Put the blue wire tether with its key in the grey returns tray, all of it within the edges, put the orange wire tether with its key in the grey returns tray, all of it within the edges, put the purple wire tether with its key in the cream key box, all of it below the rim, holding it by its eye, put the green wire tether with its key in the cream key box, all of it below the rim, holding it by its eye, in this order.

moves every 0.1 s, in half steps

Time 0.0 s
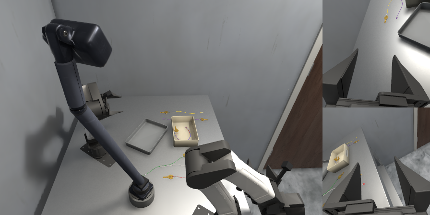C538 R595673381513534593597517481075 L455674475570550550513561422075

L500500500500500500496
L506508504490502510500
L516520508472508524490
L534524519459518541500
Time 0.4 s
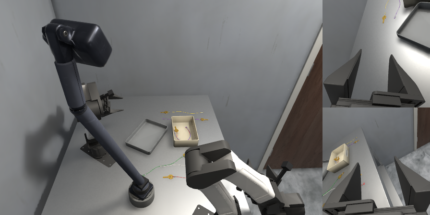C538 R595673381513534593597517480075 L457674476571555545506558419061

L548526527451532561490
L561526531457542575500
L571524533465550585490
L582526527476552590500
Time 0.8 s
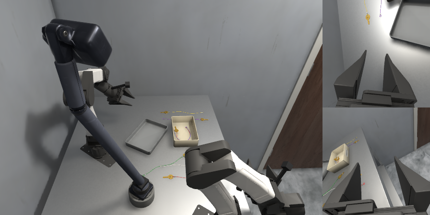C538 R595673381513534593597517480075 L469674482558580518468542415041

L592524524488554590492
L600528514500552588500
L602530508511550582493
L606536498519548576500
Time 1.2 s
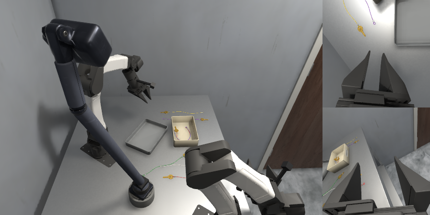C538 R595673381513534593597517480075 L487675485533594506434527431026

L608538492525546568494
L608542484531544563500
L606544476533544555500
L603548466537542549500
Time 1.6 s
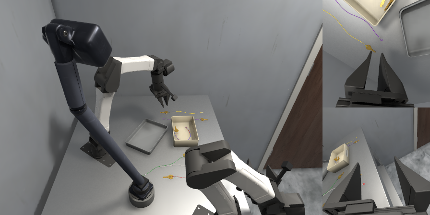C538 R595673381513534593597517480075 L510681480506599516410512458020

L603550456539542545500
L603554446539540539500
L603556440539538531500
L589552442536532525500
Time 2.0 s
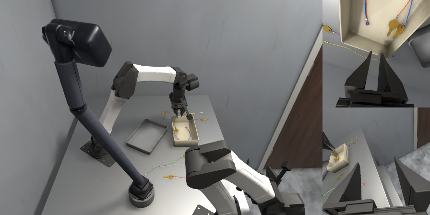C538 R595673381513534593597517481075 L527690470496595532402502482020

L569544449526524516500
L547530467518516510500
L522518484
hold
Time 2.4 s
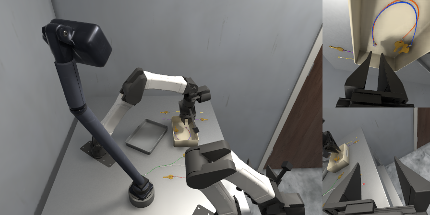C538 R595673381513534593597517480075 L535694463495592540400498492020

hold
L502504506
L508514510502500500500
L514526514500502502500
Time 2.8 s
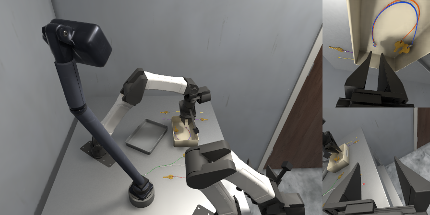C538 R595673381513534593597517480075 L535695463494591540400497493020

L518534518
L520538520498502500500
L514532514498502500500
L508526508
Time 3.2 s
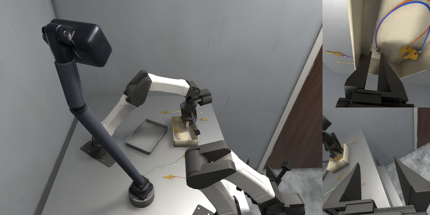C538 R595673381513534593597517480075 L536700466493591540400496492020

L506518502498502500500
L504512500
L502510498
hold
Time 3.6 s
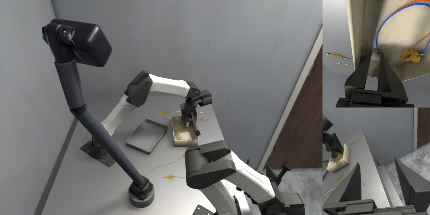C538 R595673381513534593597517480075 L537702466493591540400496492020

hold
L502506500
L502508500
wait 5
L500508498
hold
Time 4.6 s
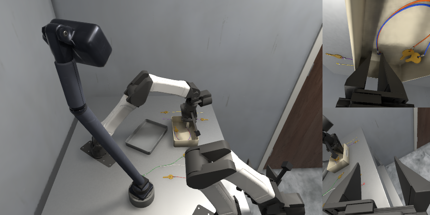C538 R595673381513534593597517480075 L537702466493591540400496492020

hold
hold
hold
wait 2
L502506498498502500480
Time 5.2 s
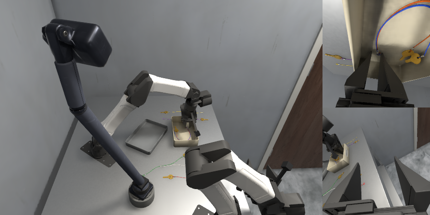C538 R595673381513534593597517480075 L537702466493591540400496492018

hold
hold
hold
L500492498498502500500
L494470494496506504500
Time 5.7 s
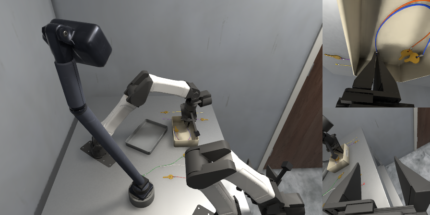C538 R595673381513534593597517480075 L536702466493591540400495493003

L486444486496514504500
L474418474494528504500
L467406463494538504500
L467408459496544500500
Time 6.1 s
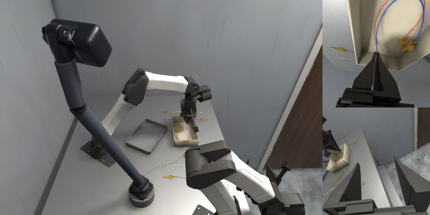C538 R595673381513534593597517480075 L535692464497592540400497500003

L471424461498542500500
L475444468498534500500
L480462478
L488478486498514500500
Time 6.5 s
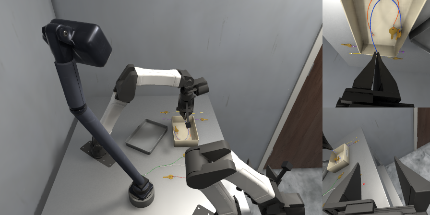C538 R595673381513534593597517480075 L532683460504592540401498515003

hold
hold
hold
L478478490502508506500
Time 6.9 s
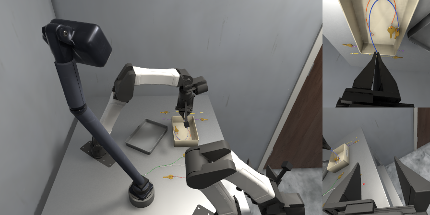C538 R595673381513534593597517480075 L531681459505592539402498519003

L458456481504514510500
L435424467508522512500
L419400459510528514500
L415382455512532510500
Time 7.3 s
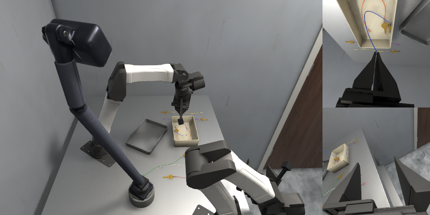C538 R595673381513534593597517480075 L525670454509591541404497527003

L419372457514534506500
L435366465516534496500
L450362473518536488500
L468366483516536478500
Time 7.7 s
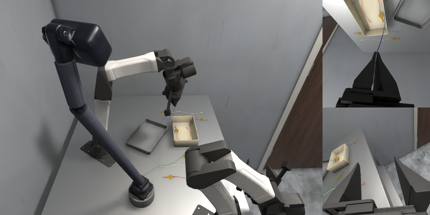C538 R595673381513534593597517480075 L517650448521587545409501542003

L482370492515536470500
L480372498511538466500
L472372500507540464500
L448390505504540472500
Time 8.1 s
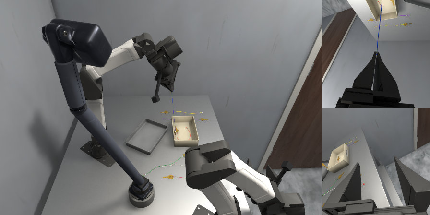C538 R595673381513534593597517480075 L513631449543578545417514555003

L424416511504538484500
L406454516504532498500
L398488520504528512500
L400528518500524526500
